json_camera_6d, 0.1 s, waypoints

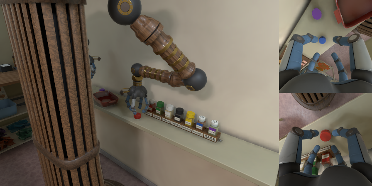R -14 112 1306, 0 92 39, 36 -36 86, 69, tips 0 -44 178, 44 0 179, 0 44 179, -44 0 179. L -446 -151 1639, 0 92 39, 77 25 -59, 75, tips 0 47 179, 47 0 179, 0 -47 179, -47 0 179. Base. Camera 1531, 1 -92 -39
{"right": {"position": [-0.014, 0.112, 1.306], "rotation": [-0.931, -0.143, 0.335, 0.364, -0.360, 0.859], "gripper": 0.069, "thumb": [0.000, -0.044, 0.178], "index": [0.044, 0.000, 0.179], "middle": [0.000, 0.044, 0.179], "ring": [-0.044, 0.000, 0.179]}, "left": {"position": [-0.446, -0.151, 1.639], "rotation": [0.639, -0.298, 0.709, 0.769, 0.249, -0.589], "gripper": 0.075, "thumb": [0.000, 0.047, 0.179], "index": [0.047, 0.000, 0.179], "middle": [0.000, -0.047, 0.179], "ring": [-0.047, 0.000, 0.179]}, "base": [0.000, 0.000, 0.000]}

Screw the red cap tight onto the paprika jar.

{"right": {"position": [-0.014, 0.132, 1.314], "rotation": [-0.929, -0.150, 0.338, 0.370, -0.357, 0.857], "gripper": 0.060, "thumb": [0.000, -0.039, 0.178], "index": [0.038, 0.000, 0.179], "middle": [0.000, 0.039, 0.179], "ring": [-0.037, 0.000, 0.179]}, "left": {"position": [-0.446, -0.151, 1.639], "rotation": [0.639, -0.298, 0.709, 0.769, 0.249, -0.589], "gripper": 0.075, "thumb": [0.000, 0.047, 0.179], "index": [0.047, 0.000, 0.179], "middle": [0.000, -0.047, 0.179], "ring": [-0.047, 0.000, 0.179]}, "base": [0.000, 0.000, 0.000]}
